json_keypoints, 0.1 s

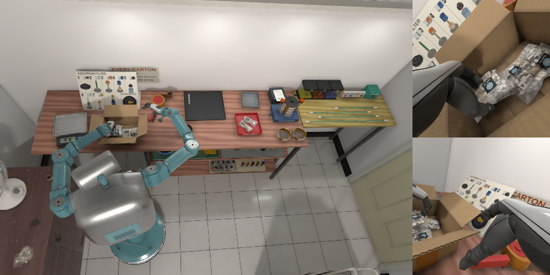R 592 -348 156, 18 55 -82, 90 24 35, 96, tips 15 -12 123, 21 106 124, 4 106 126. L 590 -84 62, 0 0 -100, -95 31 0, 40, tips 15 -18 125, 21 -73 126, 4 -73 126. Base. Camera -483 -190 1734, 42 -26 -87, -38 -92 10
{"right": {"points": [570.2, -413.9, 254.3, 539.2, -362.2, 135.4, 644.1, -334.7, 176.6], "thumb": [14.9, -11.7, 123.1], "index": [21.2, 105.8, 124.2], "middle": [4.2, 105.7, 125.7]}, "left": {"points": [590.5, -83.8, 181.8, 561.7, -74.3, 61.9, 618.8, -92.9, 61.7], "thumb": [14.8, -17.9, 124.7], "index": [21.0, -72.7, 125.6], "middle": [3.6, -73.1, 125.6]}, "base": [0.0, 0.0, 0.000]}

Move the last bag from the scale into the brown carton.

{"right": {"points": [570.5, -413.6, 254.2, 539.4, -362.0, 135.3, 644.3, -334.4, 176.4], "thumb": [14.9, -12.1, 123.7], "index": [21.1, 105.6, 124.5], "middle": [4.2, 105.9, 125.7]}, "left": {"points": [590.8, -83.7, 182.2, 552.6, -71.1, 62.3, 628.4, -95.8, 62.1], "thumb": [14.8, -8.9, 123.7], "index": [21.0, -84.7, 124.6], "middle": [4.6, -85.1, 124.6]}, "base": [0.1, 0.1, 0.000]}
